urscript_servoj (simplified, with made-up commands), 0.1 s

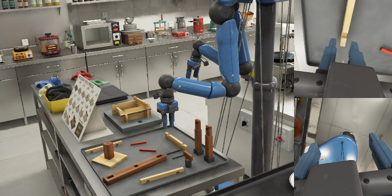R joints 20 -21 140 0 -104 -1, 324 -302 161, 24 -8 -97, -32 -95 0, 94. L joints 24 -13 120 1 -107 110, 329 322 84, 1 -1 -100, 73 69 0, 27. Torso joints 794. Base. Camera -71 1766 719, 31 -90 -31, -95 -30 -7
right: servoj([0.3439, -0.3632, 2.4355, 0.0062, -1.8133, -0.0149])
right: rq_move(0)
left: servoj([0.4164, -0.2238, 2.1018, 0.0166, -1.8735, 1.9184])
left: rq_move(182)
set_torso([0.794])
set_base([0.000, 0.000, 0.0000])

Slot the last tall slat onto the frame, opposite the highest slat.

right: servoj([0.3426, -0.3625, 2.4346, 0.0050, -1.8133, -0.0139])
left: servoj([0.5331, -0.2472, 2.0954, 0.0042, -1.8473, 1.8065])
set_base([0.000, 0.000, 0.0001])
